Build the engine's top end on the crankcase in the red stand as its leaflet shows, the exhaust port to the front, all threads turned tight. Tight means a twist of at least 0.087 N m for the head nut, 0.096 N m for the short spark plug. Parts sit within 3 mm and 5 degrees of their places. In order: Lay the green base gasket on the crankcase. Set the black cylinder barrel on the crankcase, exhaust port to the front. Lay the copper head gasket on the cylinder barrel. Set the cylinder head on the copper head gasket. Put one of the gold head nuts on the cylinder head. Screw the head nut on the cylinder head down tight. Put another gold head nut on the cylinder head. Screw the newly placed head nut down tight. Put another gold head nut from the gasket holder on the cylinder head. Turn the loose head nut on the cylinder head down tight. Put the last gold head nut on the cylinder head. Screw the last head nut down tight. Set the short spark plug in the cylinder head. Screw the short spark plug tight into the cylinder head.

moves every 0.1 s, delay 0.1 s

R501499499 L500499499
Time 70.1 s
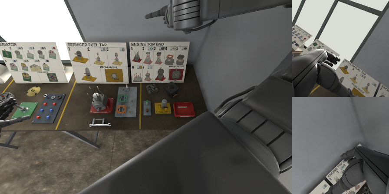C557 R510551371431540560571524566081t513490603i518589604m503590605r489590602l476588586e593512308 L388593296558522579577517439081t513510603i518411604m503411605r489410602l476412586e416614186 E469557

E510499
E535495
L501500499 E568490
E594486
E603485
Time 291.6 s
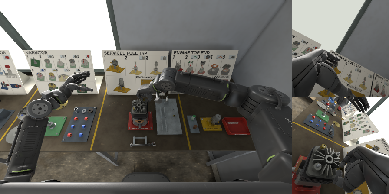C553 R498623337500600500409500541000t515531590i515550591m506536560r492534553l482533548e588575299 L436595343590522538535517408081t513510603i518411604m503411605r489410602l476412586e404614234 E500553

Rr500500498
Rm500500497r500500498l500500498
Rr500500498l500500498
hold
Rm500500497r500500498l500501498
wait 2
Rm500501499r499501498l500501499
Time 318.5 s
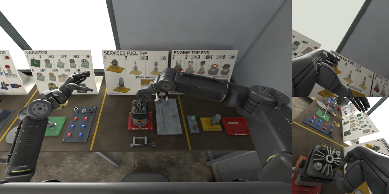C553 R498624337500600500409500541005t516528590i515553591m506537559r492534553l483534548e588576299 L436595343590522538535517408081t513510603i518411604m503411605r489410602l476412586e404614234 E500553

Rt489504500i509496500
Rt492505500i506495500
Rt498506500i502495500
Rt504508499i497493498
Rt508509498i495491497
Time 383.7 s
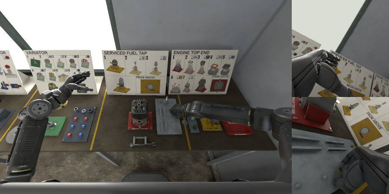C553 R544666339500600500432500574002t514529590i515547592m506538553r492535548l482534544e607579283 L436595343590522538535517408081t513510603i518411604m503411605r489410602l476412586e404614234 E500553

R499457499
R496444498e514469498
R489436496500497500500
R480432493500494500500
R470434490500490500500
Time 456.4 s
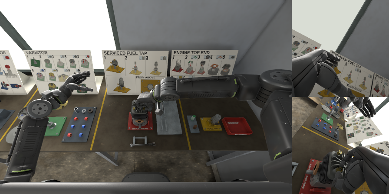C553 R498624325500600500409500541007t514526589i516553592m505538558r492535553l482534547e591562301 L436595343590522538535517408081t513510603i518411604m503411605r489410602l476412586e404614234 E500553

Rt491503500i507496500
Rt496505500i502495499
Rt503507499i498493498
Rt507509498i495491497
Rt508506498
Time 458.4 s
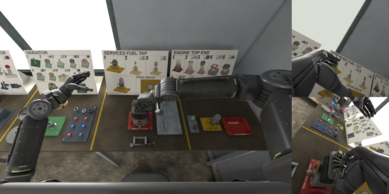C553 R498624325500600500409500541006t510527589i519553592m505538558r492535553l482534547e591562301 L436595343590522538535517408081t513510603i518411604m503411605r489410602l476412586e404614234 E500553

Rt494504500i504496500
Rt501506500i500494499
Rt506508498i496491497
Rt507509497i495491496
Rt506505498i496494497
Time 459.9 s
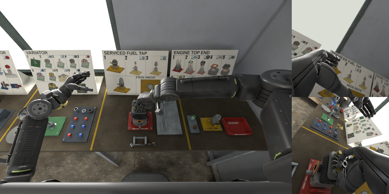C553 R498624325500600500409500541000t509531590i521547592m505538558r492535553l482534547e591562301 L436595343590522538535517408081t513510603i518411604m503411605r489410602l476412586e404614234 E500553

hold
Rt497498500i502502500
Rt497500500i502500500
Ri502499500
Rt499502500i501498500
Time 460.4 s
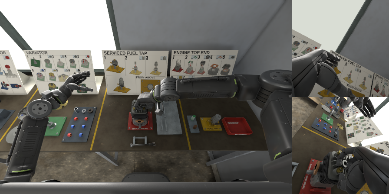C553 R498624325500600500409500541003t505529590i524550592m505538558r492535553l482534547e591562301 L436595343590522538535517408081t513510603i518411604m503411605r489410602l476412586e404614234 E500553

Rt502503499i499496499
Rt505507498i496493498
Rt507509497i494491496
Rt507506498
Ri496494497
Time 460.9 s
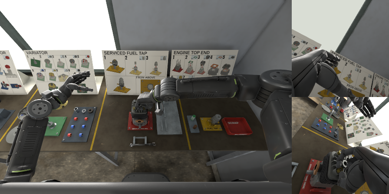C553 R498624325500600500409500541000t507532590i521546592m505538558r492535553l482534547e591562302 L436595343590522538535517408081t513510603i518411604m503411605r489410602l476412586e404614234 E500553

Ri498494497
hold
hold
hold
Rt504506497i497494496
hold
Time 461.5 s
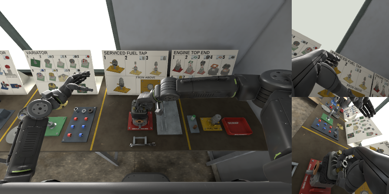C553 R498624325500600500409500541000t509532590i521547592m505538558r492535553l482534547e591562301 L436595343590522538535517408081t513510603i518411604m503411605r489410602l476412586e404614234 E500553

hold
Rt503507497i498493496
Rt500503498i500497498
Rt496499499i503501499
Rt496497499i504503499
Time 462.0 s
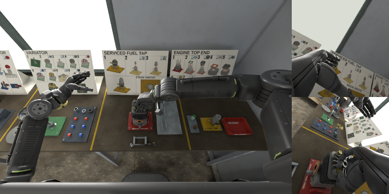C553 R498624325500600500409500541000t508532590i521547592m505538558r492535553l482534547e591562301 L436595343590522538535517408081t513510603i518411604m503411605r489410602l476412586e404614234 E500553

Rt499496500i502504500
Rt503496500i497504500
Rt507497500i493504500
Rt508498500i493503500
Rt499500500i501500500
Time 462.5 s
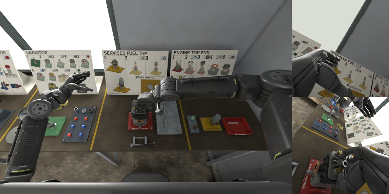C553 R498624325500600500409500541006t509527589i520552592m505538558r492535553l482534547e591562301 L436595343590522538535517408081t513510603i518411604m503411605r489410602l476412586e404614234 E500553

Rt502498501i499501500m500499503r500500502l500500501
Ri497501500r500499503
Rt503497501i495502500m500499503r500500502l500500501
Rt501497500i497502500r500500501l501499502
Ri499502500
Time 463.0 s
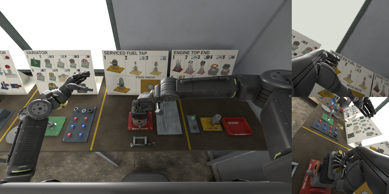C553 R498624325500600500409500541009t514524591i515555592m505537561r492534555l482534548e591562301 L436595343590522538535517408081t513510603i518411604m503411605r489410602l476412586e404614234 E500553

Rm500500501
hold
hold
R500500499
hold
hold
R501500499
hold
hold
R501500499
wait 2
R501500500501494500500
R500500500501488500500
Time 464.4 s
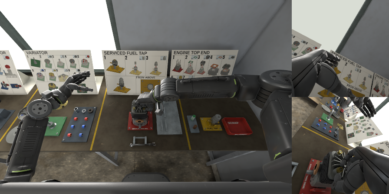C553 R498624325500600500409500541012t514523590i514556592m505537563r492534556l482533550e591562301 L436595343590522538535517408081t513510603i518411604m503411605r489410602l476412586e404614234 E500553

R500499500500483500500
R500499499500480500500
R500499499500479500500
R500499499500479500500
R500499499500479500500e493498504
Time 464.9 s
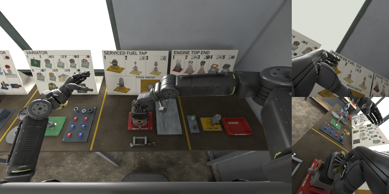C553 R498625325500600500402500522012t514523590i514556592m505537563r492534556l482533550e590560302 L436595343590522538535517408081t513510603i518411604m503411605r489410602l476412586e404614234 E500553

R500499499500480501500
R500499499500485501500
hold
hold
Rt500502500i500497500
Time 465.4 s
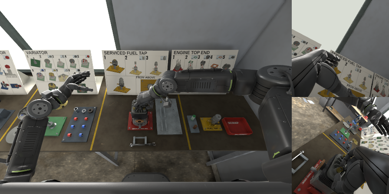C553 R498624325500600500400500499012t514523590i514556592m505537563r492534556l482533550e588560303 L436595343590522538535517408081t513510603i518411604m503411605r489410602l476412586e404614234 E500553

Rt501505500i501495500
Ri501495500
Ri501495500
Ri500495500
Rt500501500i500495500
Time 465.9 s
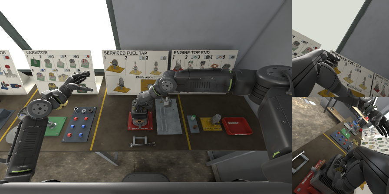C553 R498624325500600500400500498004t515527590i515551592m505537563r492534556l482533550e588560303 L436595343590522538535517408081t513510603i518411604m503411605r489410602l476412586e404614234 E500553

Rt500502500i500500499
Rt500503500i500501500
Rt500504500
Rt500499500i500499500
Rt501508495i502490495m500500498r500500499l500500499
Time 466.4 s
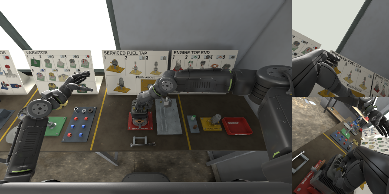C553 R498624325500600500400500498001t515530591i515549592m505537563r492534556l483533550e588560303 L436595343590522538535517408081t513510603i518411604m503411605r489410602l476412586e404614234 E500553

Rt502517489i504482488m500500497r500500497l500500498
Rt503523484i505478483
Rm500500497l500500498
Ri505478482r500500498l501500498
Rm500500497r500500498
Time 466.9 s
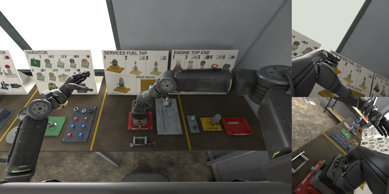C553 R498624325500600500400500498000t515530590i515548592m505537559r492534553l482533548e588560303 L436595343590522538535517408081t513510603i518411604m503411605r489410602l476412586e404614234 E500553

R501500499500501500500r500500498l500500498
R501500499500506500500
R501500499500512500500m500500498r499500498l500500498
R501500499500516500500
R501500499500518500500t504523483m500500498r500500498l500501498
R501500499500519500500
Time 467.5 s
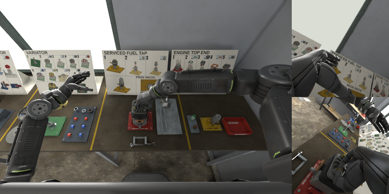C553 R498624325500600500400500510000t515530590i516548592m506537555r491534549l482533544e589559303 L436595343590522538535517408081t513510603i518411604m503411605r489410602l476412586e404614234 E500553

R501500499500520500500m500501498r500501498
R501500499500520500500e502499499
R501500499500520500500
R501500499500520500500
R501500499500519500500
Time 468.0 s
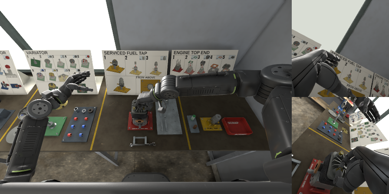C553 R498624325500600500405500532000t515530591i516548592m506538553r492535547l482534543e590559303 L436595343590522538535517408081t513510603i518411604m503411605r489410602l476412586e404614234 E500553

R501500499500514500500
Rr500501500l500501500
hold
hold
hold
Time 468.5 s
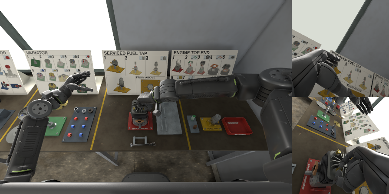C553 R498624325500600500412500548000t515531591i516548592m506538553r492536547l482535543e590561302 L436595343590522538535517408081t513510603i518411604m503411605r489410602l476412586e404614234 E500553

hold
R501500499500505500500
R501500499500510500500
R501500498500514500500
R501500498500516500500
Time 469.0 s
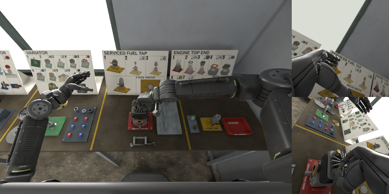C553 R498624325500600500415500553000t515531591i516548592m506538553r492536547l482535543e590563302 L436595343590522538535517408081t513510603i518411604m503411605r489410602l476412586e404614234 E500553

R501500498500517500500
R500501499500517500500
R500501499500517500500
R500501499500517500500
R500501499500518500500
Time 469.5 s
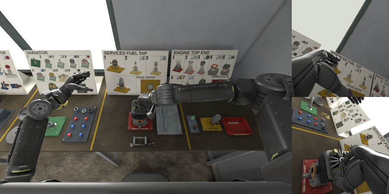C553 R498624325500600500427500569000t515530591i516548592m506538553r492536547l482535543e589566302 L436595343590522538535517408081t513510603i518411604m503411605r489410602l476412586e404614234 E500553

R500501499500517500500
R500501499500513500500
hold
hold
hold
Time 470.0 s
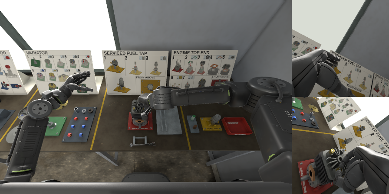C553 R498624325500600500442500582000t515530591i516548592m506538553r492536547l482535543e587569302 L436595343590522538535517408081t513510603i518411604m503411605r489410602l476412586e404614234 E500553

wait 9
R500500499
hold
hold
hold
hold
hold
hold
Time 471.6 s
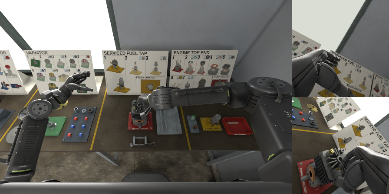C553 R498624325500600500443500582000t515530591i515548592m506538553r492536547l482535543e587569302 L436595343590522538535517408081t513510603i518411604m503411605r489410602l476412586e404614234 E500553

hold
Rt502518488i504482487
Rt500507497i501493497
Rt500499500i500501500
Rt500499500
Rt500498500i500502500
R501499499t500497500i499504500m500500501r500500501l500500501
Rt500493500i499507500m500499503r500499503l500499502
Ri499506499m500500505r500499504l500499504
Rm500500505
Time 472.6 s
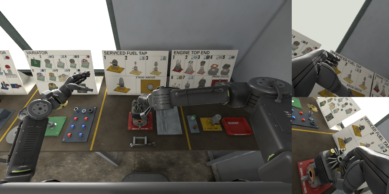C553 R498624325500600500443500582010t515524591i514555592m506537556r492535550l482534545e587569302 L436595343590522538535517408081t513510603i518411604m503411605r489410602l476412586e404614234 E500553

Rm500500505
Rm500499504r500500502l500500501
Rt499500500m500499503l500500501
Rl500500501
Rr500500502l500500501
Rl500500501
hold
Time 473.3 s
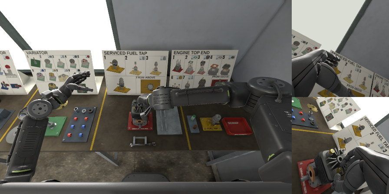C553 R498624325500600500443500582012t514522591i514556591m506536562r492535554l482534549e587569302 L436595343590522538535517408081t513510603i518411604m503411605r489410602l476412586e404614234 E500553

Rr500499501
Rr500499501l501499501
hold
R501500499500499500500
R501500499501492500500
R501500499501485500500
R500500499500478500500
R500500499500475500500
R501500500500474500500
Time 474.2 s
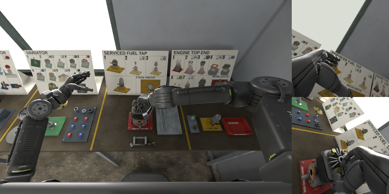C553 R498625325500600500433500575012t514522591i514556591m506536562r492534555l482533550e588568302 L436595343590522538535517408081t513510603i518411604m503411605r489410602l476412586e404614234 E500553

R501500500500474500500
R501499500500474500500e503482502
R500499499500474501500
R500498500500474501500
R500499499500474501500
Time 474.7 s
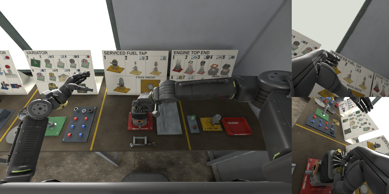C553 R498625325501600500410501544012t514522591i514556591m506536562r492534555l482533550e590561302 L436595343590522538535517408081t513510603i518411604m503411605r489410602l476412586e404614234 E500553

R500499500500474500500
R500499500500474500500
R500499500500474500500e494494504
R500498500500474501500
R500498499500474501500
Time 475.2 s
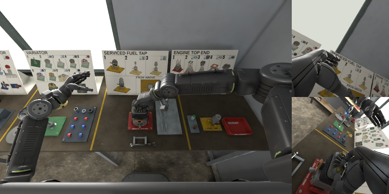C553 R498625325501600500401501511012t514522591i514556591m506536562r492534555l482533550e588558303 L436595343590522538535517408081t513510603i518411604m503411605r489410602l476412586e404614234 E500553

R500499499500474501500
R500499498500481500500
hold
R501499499500495500500
R501500499t500503500i500497500
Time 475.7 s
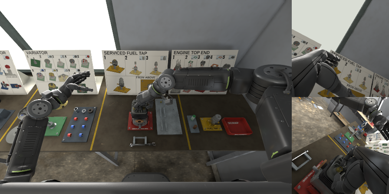C553 R498624325500600500401500486012t514522591i514556591m506536562r492534555l482533550e586560304 L436595343590522538535517408081t513510603i518411604m503411605r489410602l476412586e404614233 E500553

R501500499t501505499i501495500
Rt501505500
Rt500503500i500495500
Ri500495500
Rt500501500i501495500
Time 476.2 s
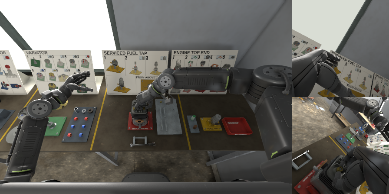C553 R498625325500600500401500484004t515527591i515551591m506536562r492534555l482533550e586560304 L436595343590522538535517408081t513510603i518411604m503411605r489410602l476412586e404614234 E500553

Rt500502500i500499500
Rt500503500i500501500
Rt500504500
Rt500504500
Rt500504500
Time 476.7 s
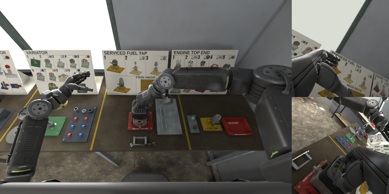C553 R498625325500600500401500484000t515530591i515549592m506537562r492534555l482533550e586560304 L436595343590522538535517408081t513510603i518411604m503411605r489410602l476412586e404614234 E500553

Rt500500499i500499499
Rt502509494i502490495m500500499r500500499l500500499
Rt503517488i504482489m500500497r500500497l500500498
Rt504523482i505478483
Rm500500497l500500498
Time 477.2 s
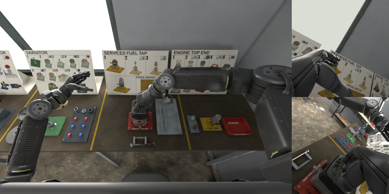C553 R498624325500600500401500484000t515532590i516548592m506537560r492534554l482533548e586560304 L436595343590522538535517408081t513510603i518411604m503411605r489410602l476412586e404614233 E500553

Rm500500497r500500498l501500498
Rr500500498
R501500499500501500500t504523482m500500497r500500498l500500498
R501500499500506500500i505478483r500500498l500500498
R501500499500511500500e504492499
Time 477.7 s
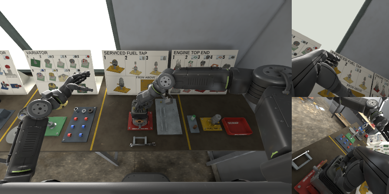C553 R498624325500600500401500485000t514532591i515549592m506537556r492533551l483533546e586560304 L436595343590522538535517408081t513510603i518411604m503411605r489410602l476412586e404614234 E500553

R501500499500516501500m500500498r500501498l500501498
R501500499500518501500
R501500499500519500500
R501500499500520500500m500501499r500501499l500501499
R501500499500520500500
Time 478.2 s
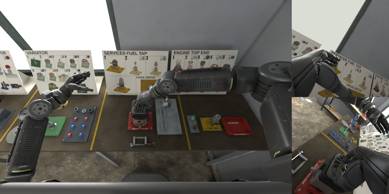C553 R498625326500600500400500506000t514532591i516549592m506537554r492534548l482534543e588557304 L436595343590522538535517408081t513510603i518411604m503411605r489410602l476412586e404614234 E500553

R501500499500520500500
R501500499500520500500i505478482r499501499
R501500499500519500500
R501500499500514500500e502502499
hold
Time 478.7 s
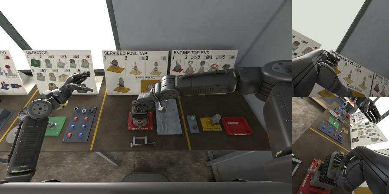C553 R498625325500600500405500531000t514532591i516549592m506538553r491536547l482535543e589556303 L436595343590522538535517408081t513510603i518411604m503411605r489410602l476412586e404614234 E500553

hold
hold
hold
hold
Rt504518487i504482487
Rt501507497i501493497
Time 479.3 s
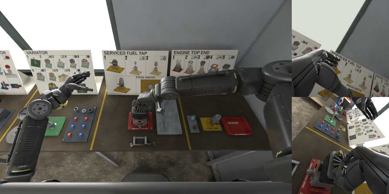C553 R498624325500600500407500536000t514532591i515549592m506538553r491536547l482535543e589556303 L436595343590522538535517408081t513510603i518411604m503411605r489410602l476412586e404614234 E500553

Rt500499500i500501500
hold
Rt500497500i500502500
Rt500495500i500504500m500500501r500500501l500500501
Rt500493500i499507500m500499503r500499502l500499502
Rt500494500i499506500m500499506r500498505l500499504
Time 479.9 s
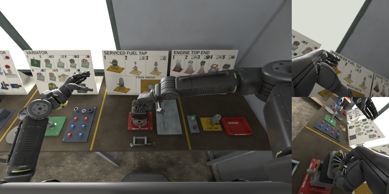C553 R498624325500600500407500536003t515529591i515551592m506538553r491536547l482535543e589556303 L436595343590522538535517408081t513510603i518411604m503411605r489410602l476412586e404614234 E500553

Rm500499506r500498505l500498504
Rm500500505r501498503l501498503
Rm500500503r501499502l501499502
Rm500500502r500500502
Rr500501503l500500501
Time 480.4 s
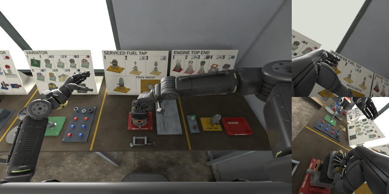C553 R498624325500600500407500536012t514523591i514557592m506536561r492533553l483532548e589556303 L436595343590522538535517408081t513510603i518411604m503411605r489410602l476412586e404614234 E500553

Rr500500501l500500501
Rr500500501l500500501
hold
hold
Rm500500501l500501501
hold
R500499499
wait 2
R500500498500508500500
R500500498500514500500t500503500i500497500
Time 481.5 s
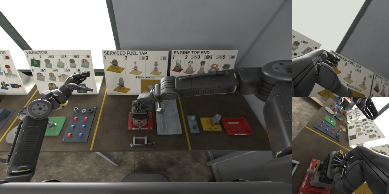C553 R498624325500600500407500537012t514523591i514557592m506536563r492533555l482533550e589556303 L436595343590522538535517408081t513510603i518411604m503411605r489410602l476412586e404614234 E500553

R500500498501515500500t500505500i500495500
R501499499i501495500
Ri501494500
Ri501495500
Rt500501500i500495500
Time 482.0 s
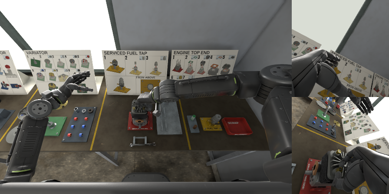C553 R498624325500600501412500548003t515527591i515550592m506536563r492533555l482533550e589559303 L436595343590522538535517408081t513510603i518411604m503411605r489410602l476412586e404614234 E500553

Rt500502500i500499500
Rt500503499
R501500499t500504499i500501499
Rt500504500
Rt500504500
Rt501503498i501495498m500500499
Rt502512491i503486492m500500498r500501498l500500498
Rt504520485i505480486m500500497r500500497
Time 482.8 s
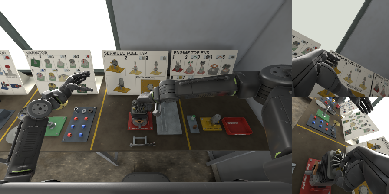C553 R498624325500600501413500548000t514531591i515549592m506536563r492533555l482533550e589559303 L436595343590522538535517408081t513510603i518411604m503411605r489410602l476412586e404614234 E500553

Rt504523482i505479483m500500497
Rt504524482i505479484m500500497r500500498l501500498
Rm500500497r500500498
Rr500500498l500500498
R500500498500501500500i505479483m500500497r500500498l500500498
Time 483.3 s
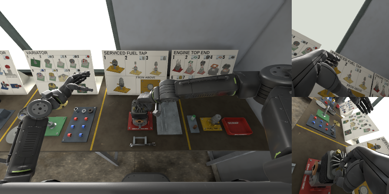C553 R498624325500600501413500548000t515531591i515548592m506537557r492534551l483533547e589559303 L436595343590522538535517408081t513510603i518411604m503411605r489410602l476412586e404614234 E500553

R500500499500506500500
R501500499500511501500m500500497r500500498l500500498
R501500498500516501500
R501500498500519500500
R500500498500520500500m500501499r500501499l500501499
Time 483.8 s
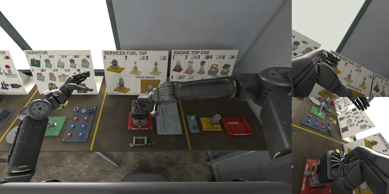C553 R498624325500600500418500558000t515531591i515548592m506537554r492533549l482533544e590561302 L436595343590522538535517408081t513510603i518411604m503411605r489410602l476412586e404614234 E500553

R500500498500520500500e493509502
R500500498500520500500
R500500498500520500500
R500500498500520500500r499501499l500501499
R500500498500519500500
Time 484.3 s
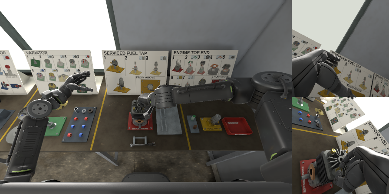C553 R498624325500600500438500579000t514531591i516547592m506538553r492535548l482535543e587565303 L436595343590522538535517408081t513510603i518411604m503411605r489410602l476412586e404614234 E500553

R500500498500514500500
hold
R500499498t504523481i505479483r500501500
hold
hold
